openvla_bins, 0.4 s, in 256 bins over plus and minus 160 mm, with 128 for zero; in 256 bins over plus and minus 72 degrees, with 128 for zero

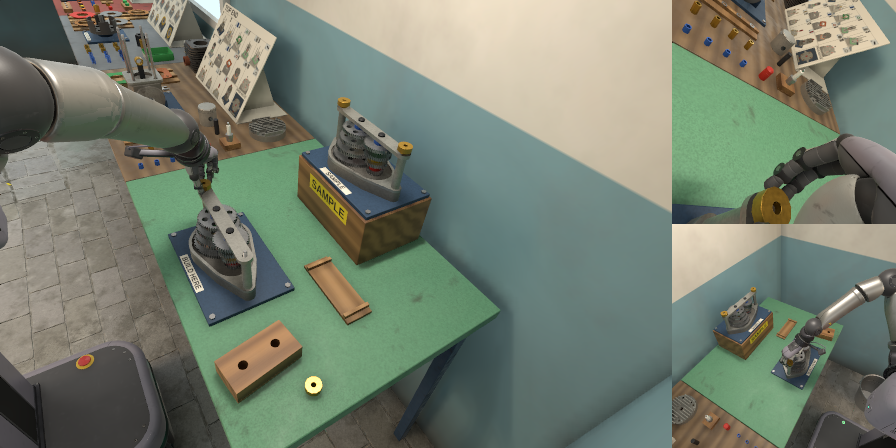R -280 -85 796, -10 74 67, 7 -67 74, 23, tips 11 21 104, 20 55 105, 5 57 105, -9 36 47. Base. Camera 636, 10 -74 -67

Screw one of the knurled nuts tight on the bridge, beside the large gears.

128 128 128 128 128 128 107 127 115 130 128 138 129 128 137 130 128 128 130 128 128 128
